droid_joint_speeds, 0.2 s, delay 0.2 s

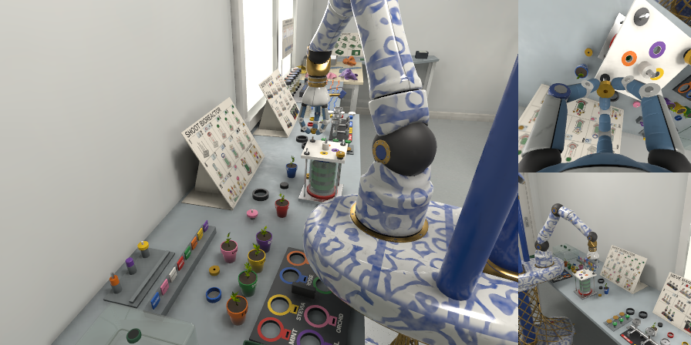R joints 43 26 -11 101 6 54 -152, 346 -357 223, 0 1 -100, -10 99 1, 21, tips 0 -17 146, 17 10 145, -16 10 146. Torso joints 592. Base. Camera 60 607 602, 40 -78 -48, -89 -45 -2

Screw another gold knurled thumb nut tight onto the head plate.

[0.00, 0.00, 0.00, 0.01, 0.00, -0.01, 0.00, 0.96, 0.000, 0.000, 0.000, 0.000, 0.000, 0.000, 0.000, 0.000, 0.000, 0.000, 0.000, 0.000, 0.00]
